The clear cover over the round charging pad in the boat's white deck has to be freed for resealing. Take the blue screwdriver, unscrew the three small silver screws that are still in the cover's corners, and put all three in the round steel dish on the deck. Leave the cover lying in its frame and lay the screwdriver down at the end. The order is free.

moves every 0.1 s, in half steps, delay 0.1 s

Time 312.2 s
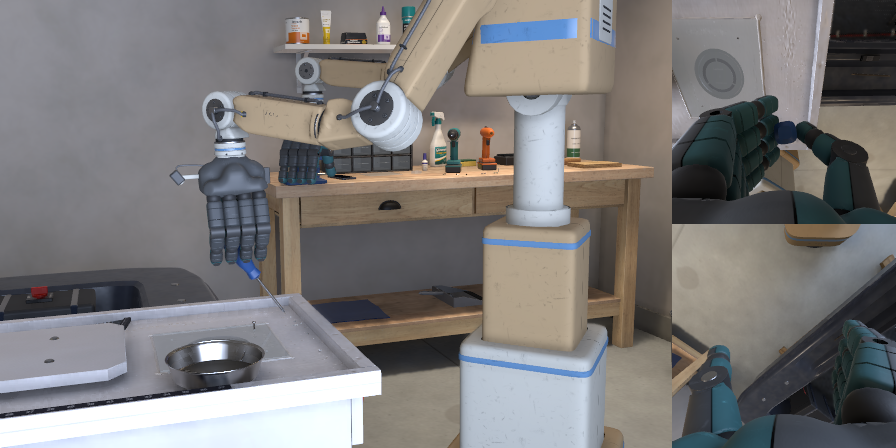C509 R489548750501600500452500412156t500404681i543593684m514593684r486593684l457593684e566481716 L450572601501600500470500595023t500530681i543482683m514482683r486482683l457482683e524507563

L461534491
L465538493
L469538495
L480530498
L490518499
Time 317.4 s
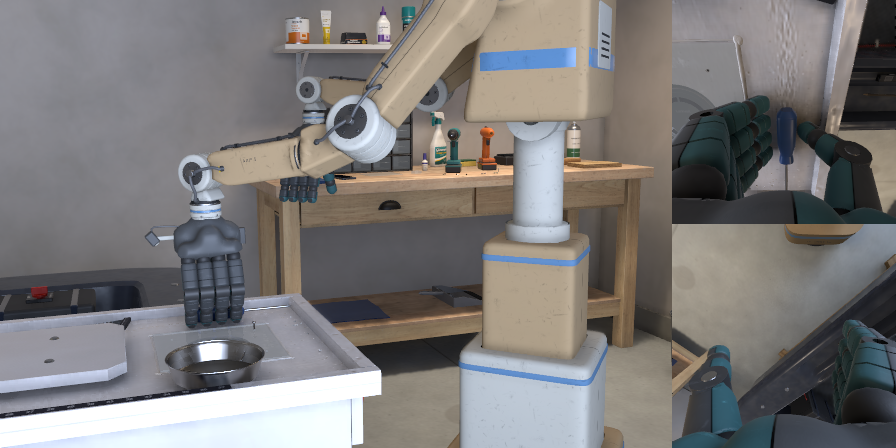C509 R490560750501600500452500412156t500404681i543593684m514593684r486593684l457593684e566494717 L440597600500600500470500595038t500534680i543470684m514470684r486470684l457470684e516514569

L502440500
L504446498
L502464498
hold
hold
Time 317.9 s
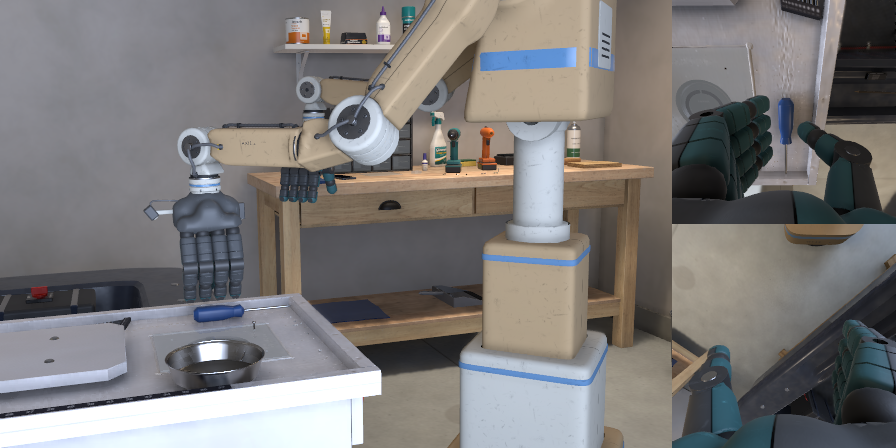C509 R490560750501600500452500412156t500404681i543593684m514593684r486593684l457593684e566494717 L440587599500600500470500595038t500534680i543470684m514470684r486470684l457470684e516514566

hold
Lt500490500i500496499m500496499r500496499l500496499
Lt500483497
Lt500481496
Lt500481495i500499500m500499500r500499500l500499500
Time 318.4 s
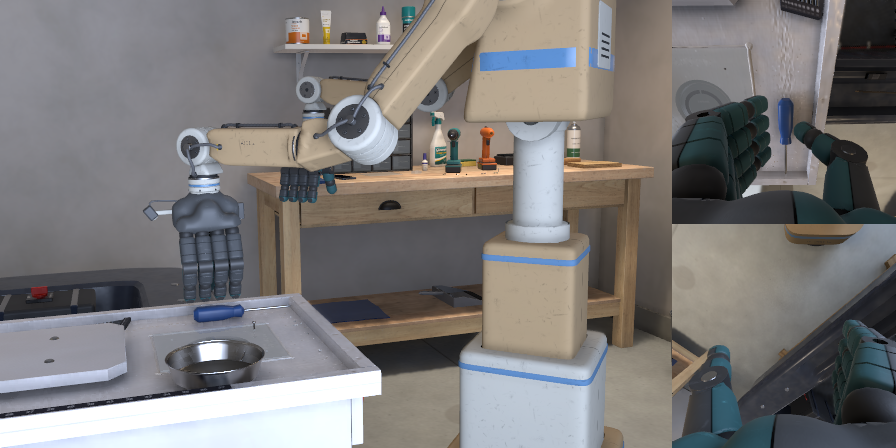C509 R490560750501600500452500412156t500404681i543593684m514593684r486593684l457593684e566494717 L440587599500600500470500595031t500523679i543466683m514466683r486466683l457466683e516514566

Lt500482495
Lt500483495
Lt500484495
Lt500487496
hold
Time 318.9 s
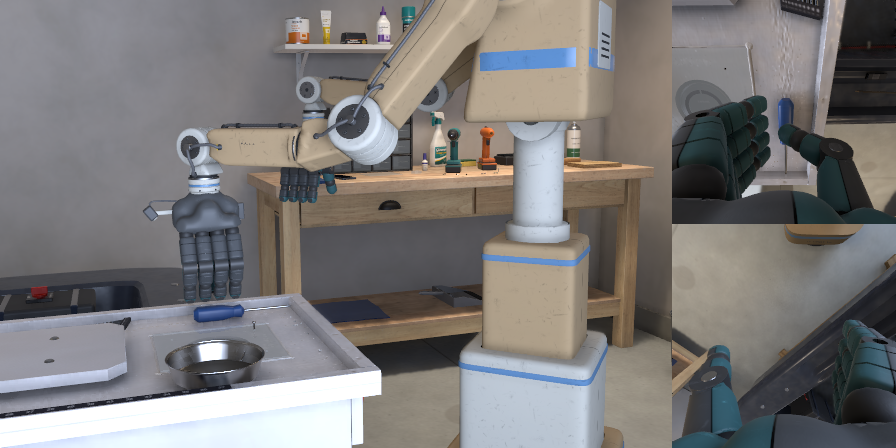C509 R490560750501600500452500412156t500404681i543593684m514593684r486593684l457593684e566494717 L440587599500600500470500595012t500504674i543466683m514466683r486466683l457466683e516514566

Lt500495498
hold
hold
L512492497498524500500
L521490492494550501500
L531488487492570501500
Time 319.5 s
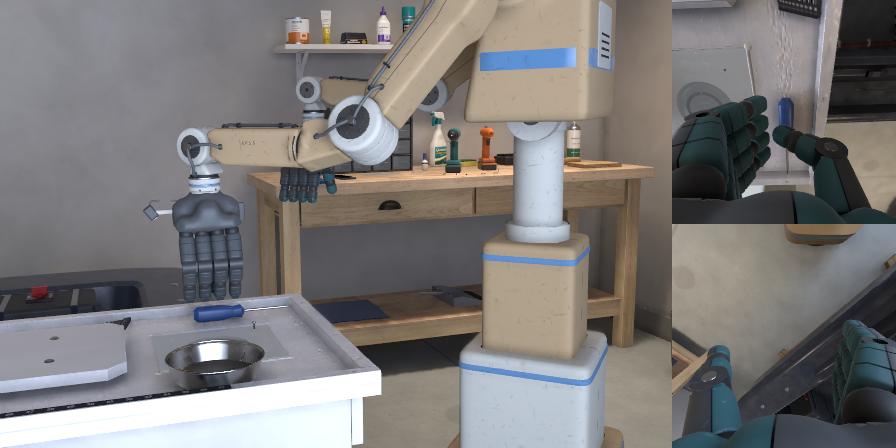C509 R490560750501600500452500412156t500404681i543593684m514593684r486593684l457593684e566494717 L441586599500600499483501599005t500497672i543466683m514466683r486466683l457466683e518515565

L535488485492584501500
L534488481492590501500
L534488477492592503500
L532490475494592505500
L532492475494592505500
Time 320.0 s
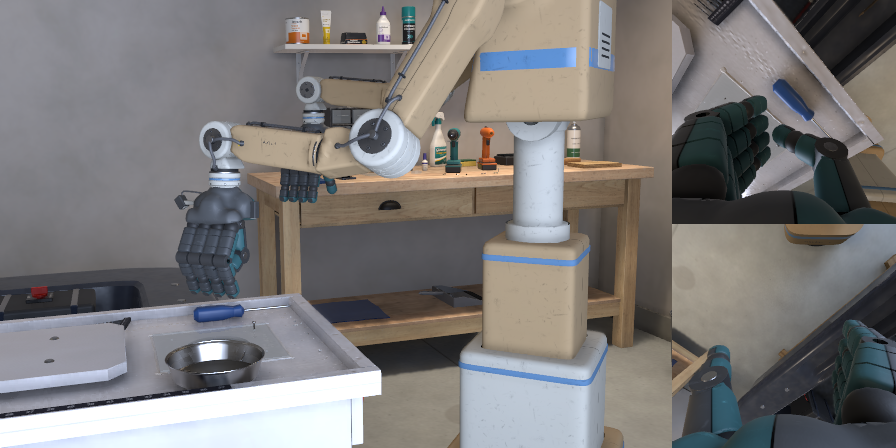C509 R490560750501600500452500412156t500404681i543593684m514593684r486593684l457593684e566494717 L449584594493600493560510579005t500497671i543466683m514466683r486466683l457466683e529521559

L530496473495592507500
L528500471497592508500
L525502470497592508500
L523504470499592508500
L522506472501590510500
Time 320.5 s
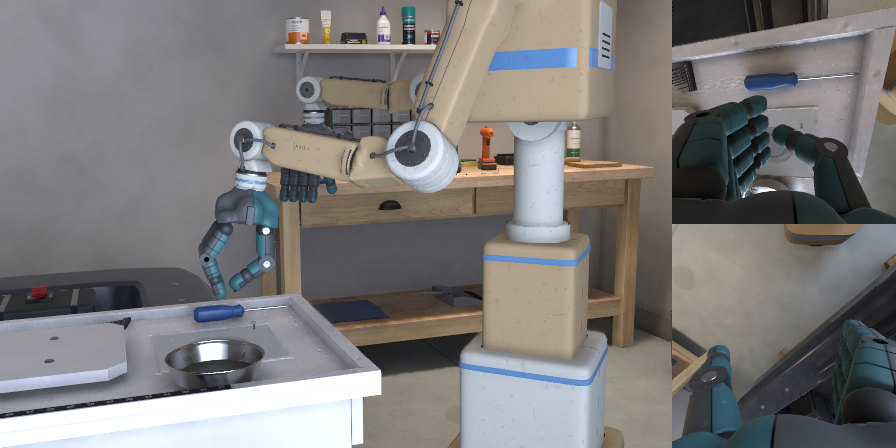C509 R490560750501600500452500412156t500404681i543593684m514593684r486593684l457593684e566494717 L456584587482598498598518511005t500497671i543466683m514466683r486466683l457466683e540524548

L521510470505586512500
L525524470510574519500
L530538471516556527500
L532548477519534528500
L527548484518514526500
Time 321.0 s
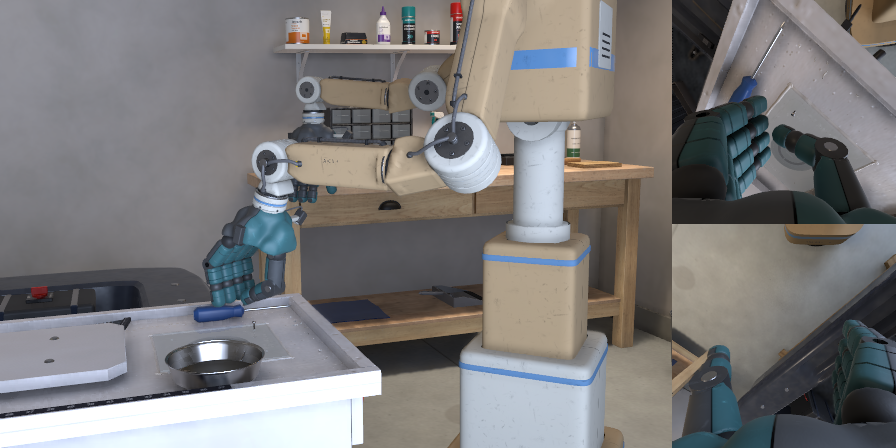C509 R490560750501600500452500412156t500404681i543593684m514593684r486593684l457593684e566493717 L463591579471593523573537442005t500497671i543466683m514466683r486466683l457466683e558521526

L515530493513502515500
hold
L500498502
hold
L504498500
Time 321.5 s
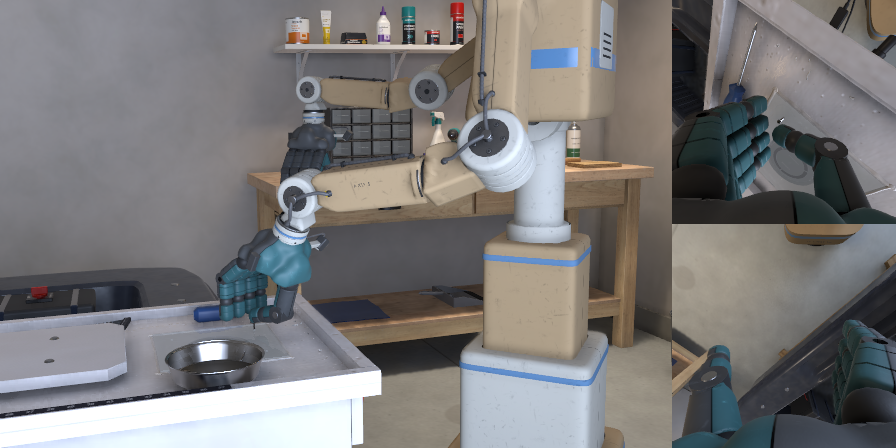C509 R490560750501600500452500412156t500404681i543593684m514593684r486593684l457593684e565493717 L465597578464588531567548443005t500497671i543466683m514466683r486466683l457466683e563521524

hold
L504496500
hold
L502498500
L504500498
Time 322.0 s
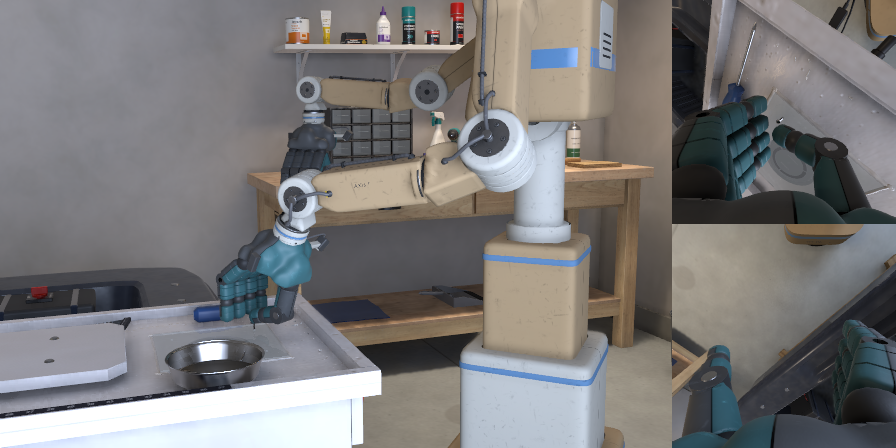C509 R490560750501600500452500412156t500404681i543593684m514593684r486593684l457593684e566493717 L465597577464588531567548444005t500497671i543466683m514466683r486466683l457466683e564521524

L506502497500500502500
L506504497
L504504500
L502504502
L500504502
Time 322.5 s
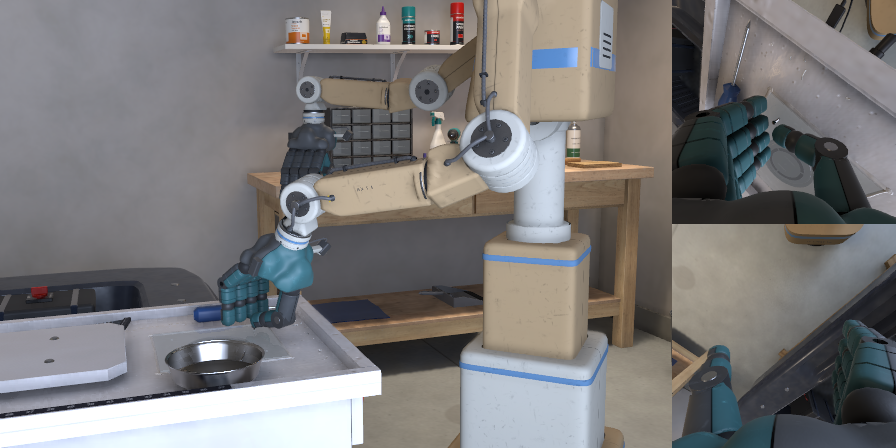C509 R490560750501600500452500412156t500404681i543593684m514593684r486593684l457593684e566493717 L466599577463588531567548444005t500497671i543466683m514466683r486466683l457466683e564521525

L500506502
L500506502
L500504502
L502504502
L504506500
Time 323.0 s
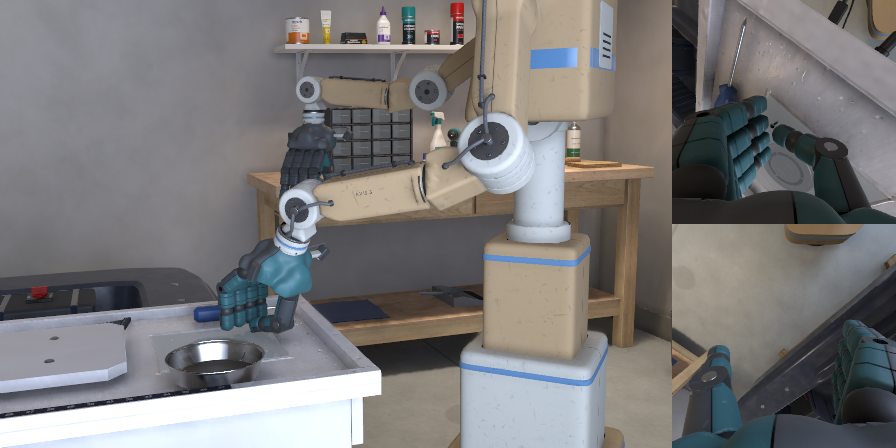C509 R490560750501600500452500412156t500404681i543593684m514593684r486593684l457593684e566493717 L465601577463588531567548444005t500497671i543466683m514466683r486466683l457466683e564522526

L502496500
hold
Lt500502501
Lt500501501
hold
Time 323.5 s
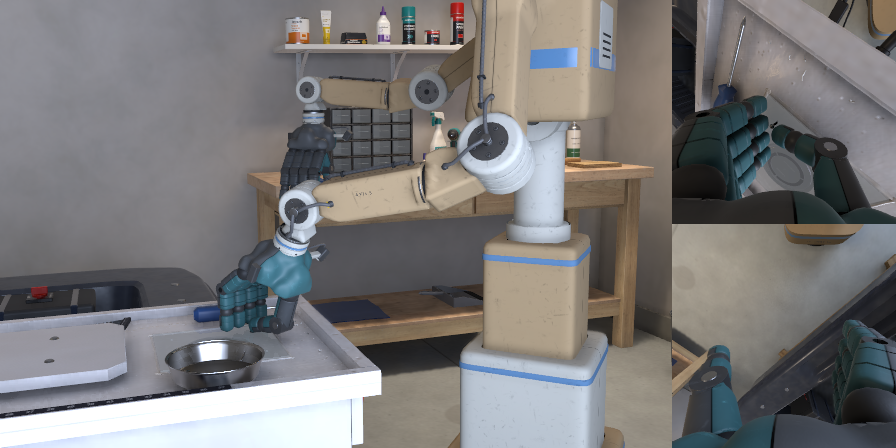C509 R490560750501600500452500412156t500404681i543593684m514593684r486593684l457593684e566493717 L465601577463588531567548444004t500497671i543466683m514466683r486466683l457466683e564522526

Lt500501501
L504496500
Lt500501501
L502494500
L500494504
L499496506500496500500t500501500
L499498506500494500500t500500499
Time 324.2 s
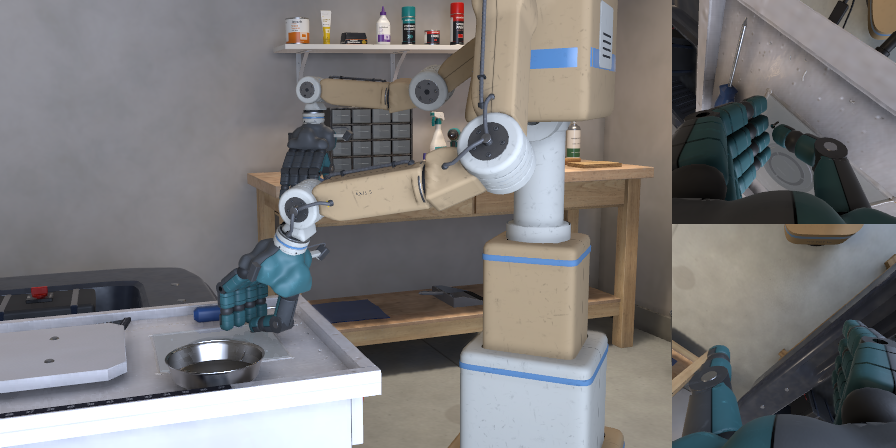C509 R490560750501600500452500412156t500404681i543593684m514593684r486593684l457593684e566493717 L465601578463588531568548445005t500497672i543466683m514466683r486466683l457466683e564522527

L501498506500496500500
L502496504500496500500t500499499
hold
Lt500498499
hold
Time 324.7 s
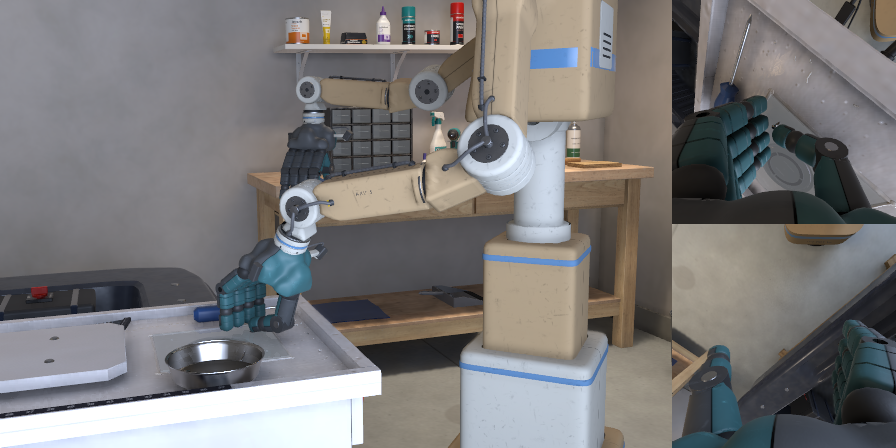C509 R490560750501600500452500412156t500404681i543593684m514593684r486593684l457593684e566493717 L465601578462588529570548447005t500497671i543466683m514466683r486466683l457466683e564523528

Lt500497500i500502500m500502500r500502500l500502500
Lt500498500
hold
Lt500499500
Li500502501m500502501r500502501l500502501
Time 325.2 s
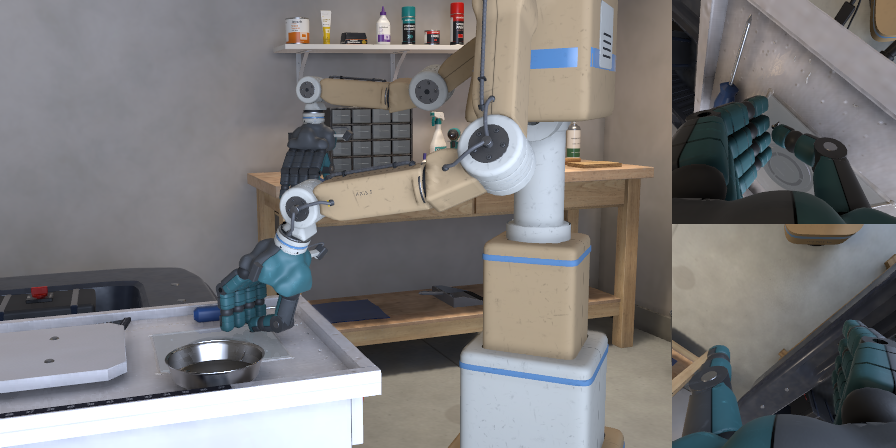C509 R490560750501600500452500412156t500404681i543593684m514593684r486593684l457593684e566493717 L465601578462588529570548447003t500497671i543468683m514468683r486468683l457468683e564523528

hold
Lt500500499
Li500502500m500502500r500502500l500502500
Lt500501499i500503500m500503500r500503500l500503500
hold
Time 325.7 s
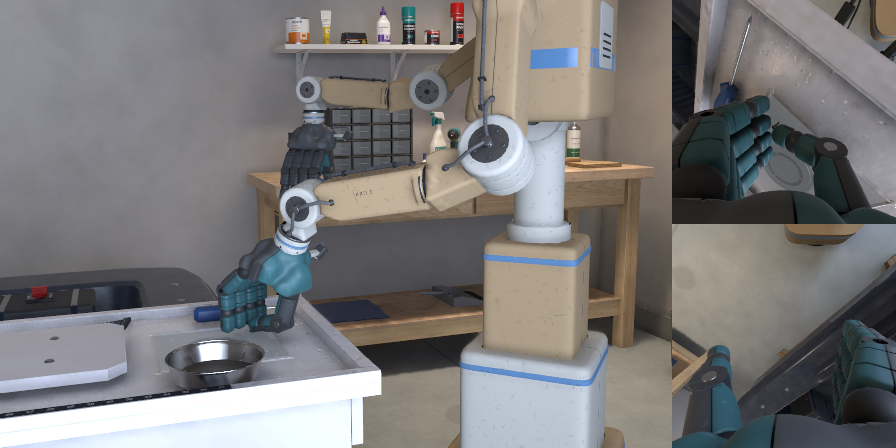C509 R490560750501600500452500412156t500404681i543593684m514593684r486593684l457593684e566493717 L465601578462588529570548446001t500497671i543471684m514471684r486471684l457471684e564523528

Li500503500m500503500r500503500l500503500
Lt500499500i500503500m500503500r500503500l500503500
Lt500498500i500503499m500503499r500503499l500503499
Li500503499m500503499r500503499l500503499
Lt500498500
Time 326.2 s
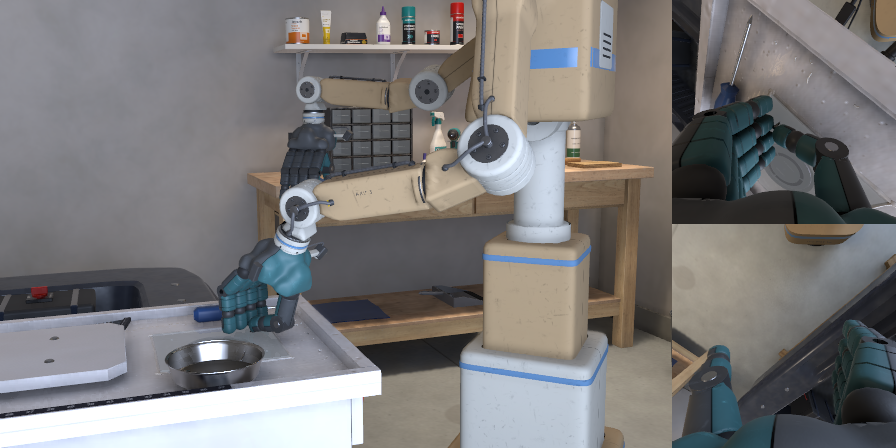C509 R490560750501600500452500412156t500404681i543593684m514593684r486593684l457593684e566493717 L464601578462588529570548447000t500498671i543475684m514475684r486475684l457475684e564523528

L502496502500494500500t500498500i500503500m500503500r500503500l500503500
L502496504500490500500i500502500m500502500r500502500l500502500
L504498504498488500500
L504498504498486500500
L504498504500484502500i500502500m500502500r500502500l500502500
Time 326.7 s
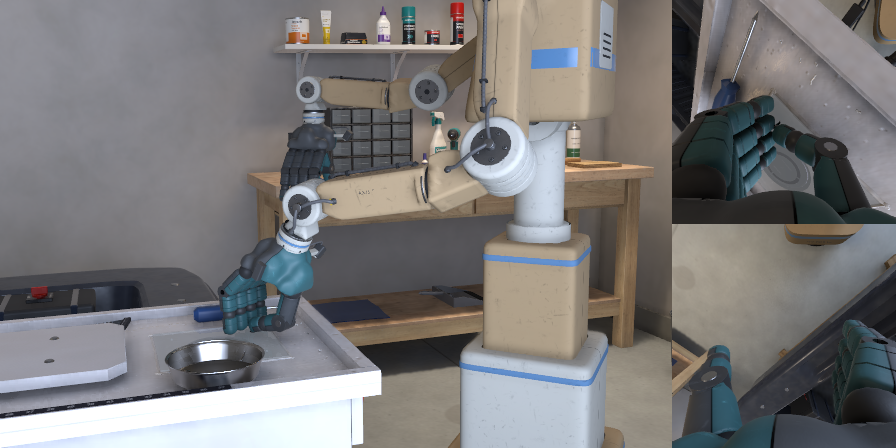C509 R490560750501600500452500412156t500404681i543593684m514593684r486593684l457593684e566493717 L465601578460588525574548453000t500498672i543476684m514476684r486476684l457476684e566524530

L506498503500486502500
L504498504500488500500
L504498504500488500500
L504498504500492500500
L504498504500494500500
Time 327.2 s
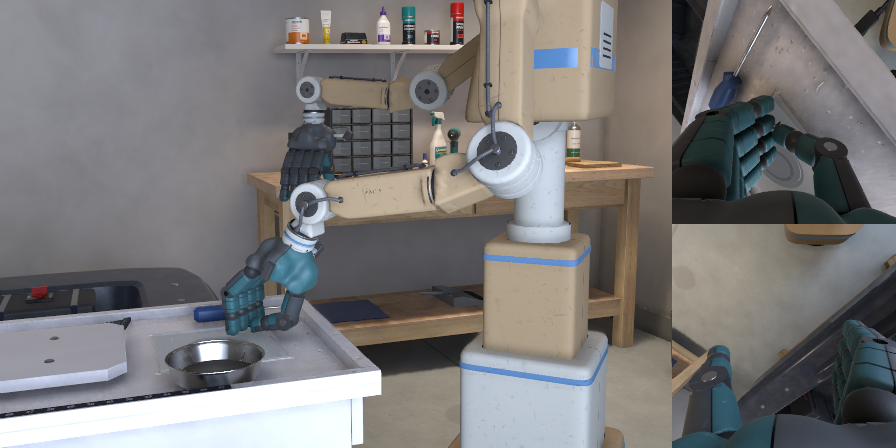C509 R490560750501600500452500412156t500404681i543593684m514593684r486593684l457593684e566493717 L465601579457588521579548462000t500497672i543476684m514476684r486476684l457476684e568525532

hold
hold
hold
L504498500500498500500
hold
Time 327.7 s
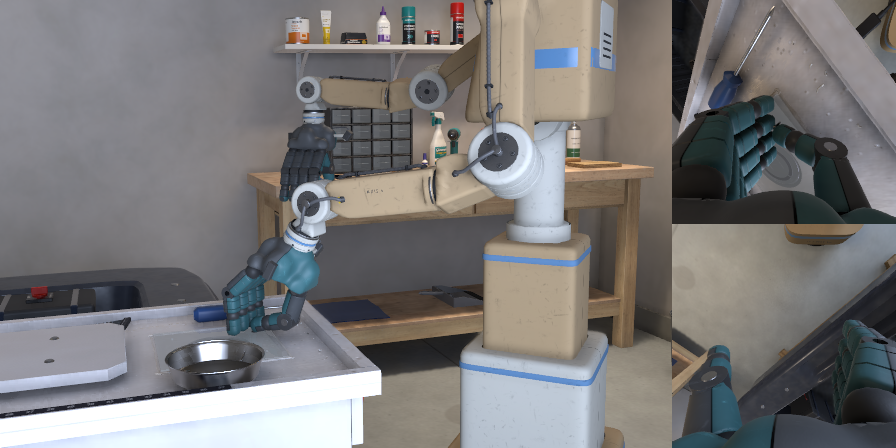C509 R490560750501600500452500412156t500404681i543593684m514593684r486593684l457593684e565493717 L465601579456587521579548463000t500497672i543476684m514476684r486476684l457476684e569525532

Li500500499m500500499r500500499l500500499
hold
Li500499499m500499499r500499499l500499499
L502496502
Li500502500m500502500r500502500l500502500
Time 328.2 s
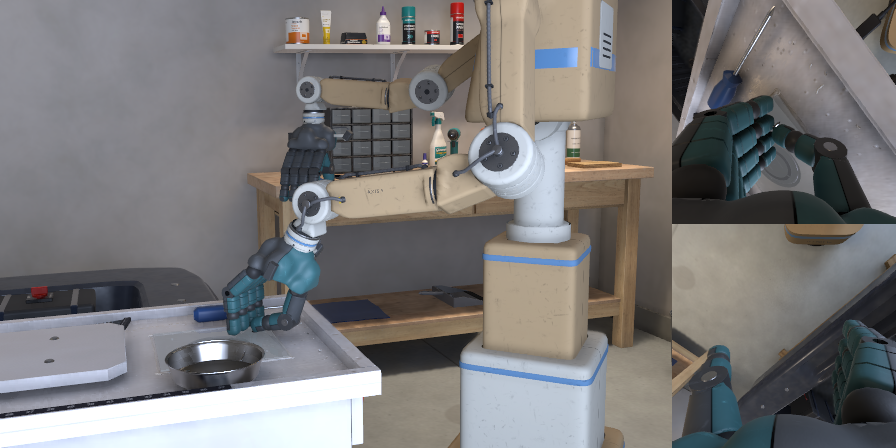C509 R490560750501600500452500412156t500404681i543593684m514593684r486593684l457593684e566493717 L466601579456588520580548464000t500497672i543474683m514474683r486474683l457474683e569525532

hold
hold
hold
hold
L502494500
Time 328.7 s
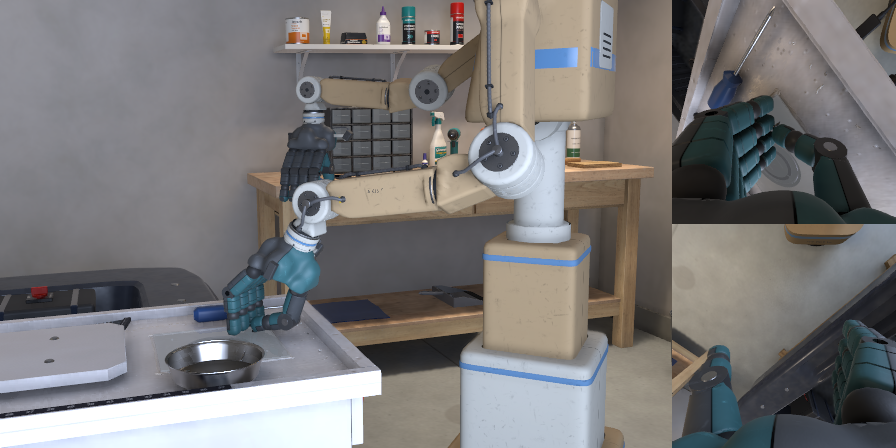C509 R490560750501600500452500412156t500404681i543593684m514593684r486593684l457593684e566493717 L466601579456588520580548464000t500497672i543475684m514475684r486475684l457475684e569525532

hold
hold
L502494502
hold
L502494500
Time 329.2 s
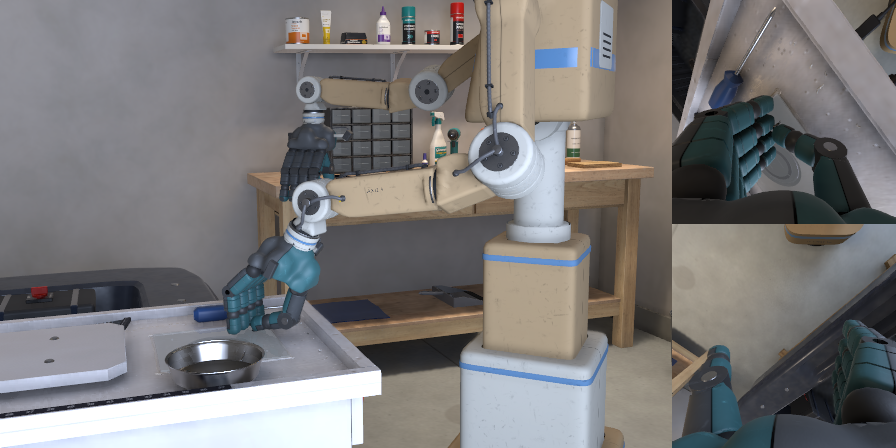C509 R490560750501600500452500412156t500404681i543593684m514593684r486593684l457593684e566493717 L466601579456588520580548464000t500497672i543475684m514475684r486475684l457475684e569525532

L502494500
L502494500
L502492500
L502490500
L502484500
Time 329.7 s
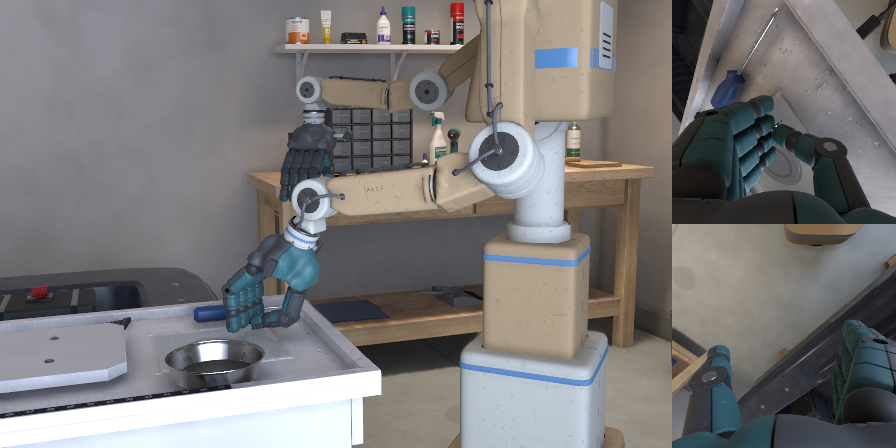C509 R490560750501600500452500412156t500404681i543593684m514593684r486593684l457593684e566493717 L465599579456588520580548464000t500497672i543475684m514475684r486475684l457475684e569525532

L502478500
L502464500498498496500
L502450502495498492500
L500446502493500487500
L500450502490502479500
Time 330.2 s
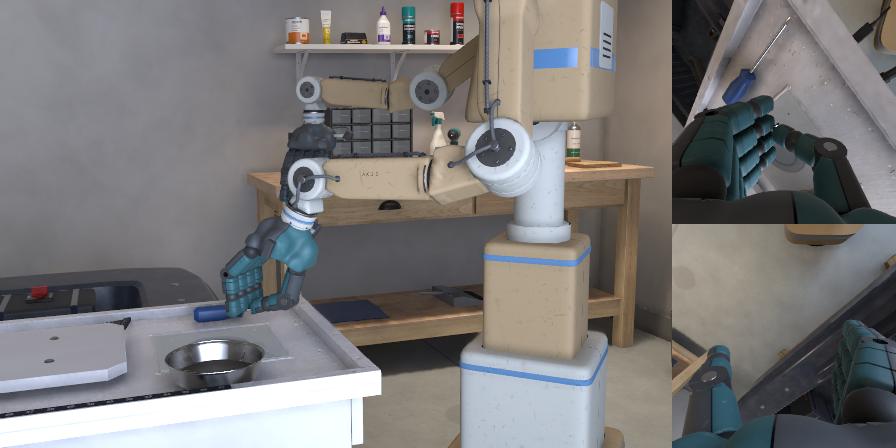C509 R490560750501600500452500412156t500404681i543593684m514593684r486593684l457593684e566493717 L466590579461590517582543463000t500497672i543475684m514475684r486475684l457475684e565523529

L498458502490500473500
L498466502490500473500
L502478502492500483500
hold
hold
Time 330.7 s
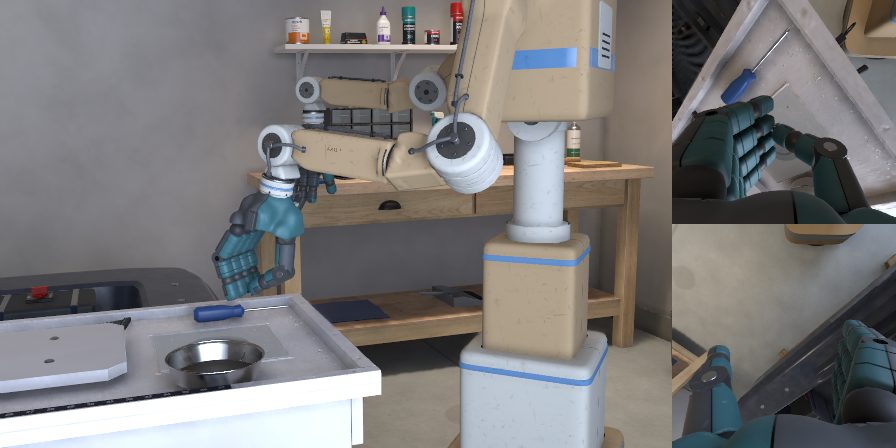C509 R490560750501600500452500412156t500404681i543593684m514593684r486593684l457593684e566493717 L465583579477597510588525460000t500497672i543475684m514475684r486475684l457475684e553522530

hold
hold
hold
L500498502
L500498502
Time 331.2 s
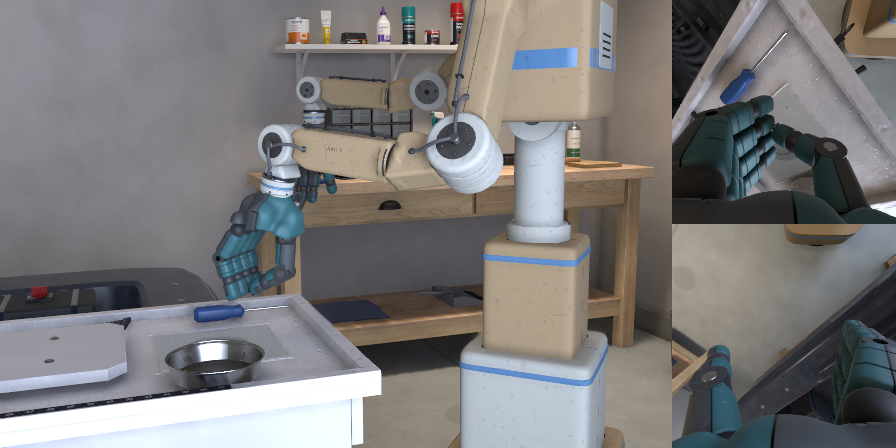C509 R490560750501600500452500412156t500404681i543593684m514593684r486593684l457593684e566493717 L465583579477597510588525460000t500497672i543475684m514475684r486475684l457475684e552522530

hold
hold
L500496472498500496500
L495494442495500494500
L491494417495500490500
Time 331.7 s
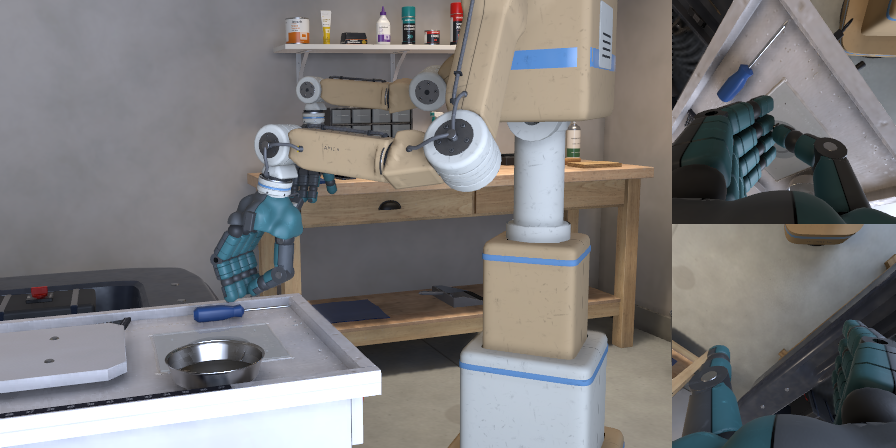C509 R490560750501600500452500412156t500404681i543593684m514593684r486593684l457593684e566493717 L465583573480598509589522460000t500497672i543475684m514475684r486475684l457475684e550519526

L489494401495500488500
L489494395495500486500
L489494397495500488500
L489494397495500488500
L491496396495500488500
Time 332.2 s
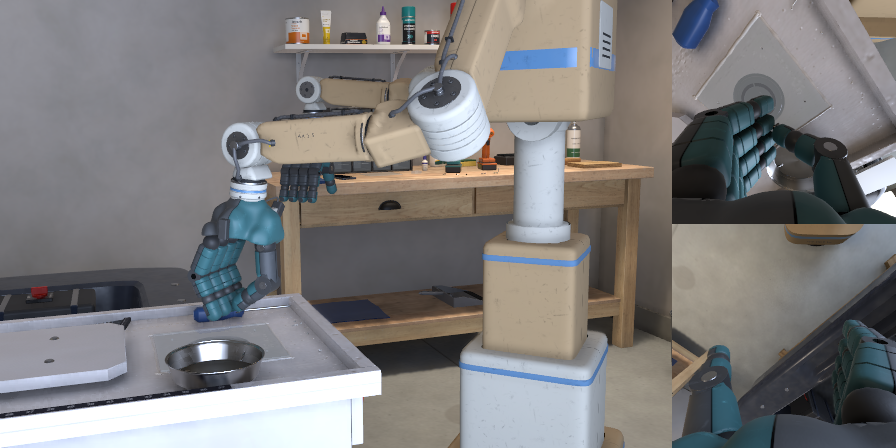C509 R490560750501600500452500412156t500404681i543593684m514593684r486593684l457593684e566493717 L461583545492600504591509459000t500497672i543475684m514475684r486475684l457475684e543504510

L489498399495500492500
L491502400493500493500
L494516414495500492500
L494532436498500496500
L499544462496500498500
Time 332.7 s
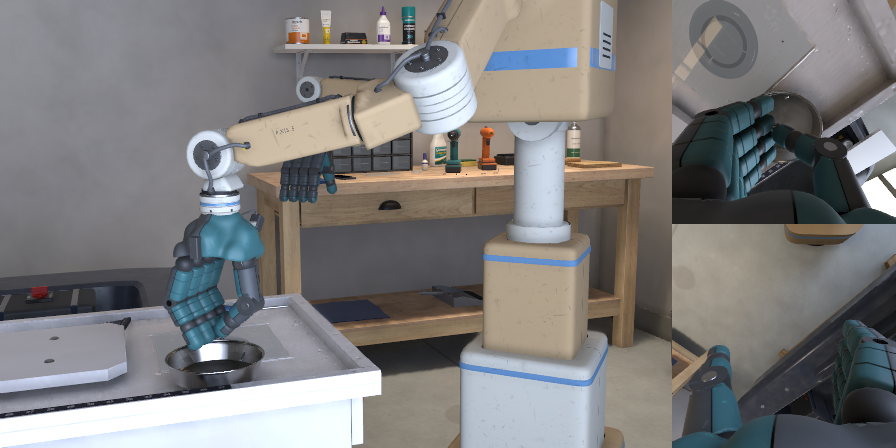C509 R490560750501600500452500412156t500404681i543593684m514593684r486593684l457593684e566493717 L458588520500600501591501458000t500497672i543475684m514475684r486475684l457475684e537498507

L503544486
L504526500
L504506502
hold
hold
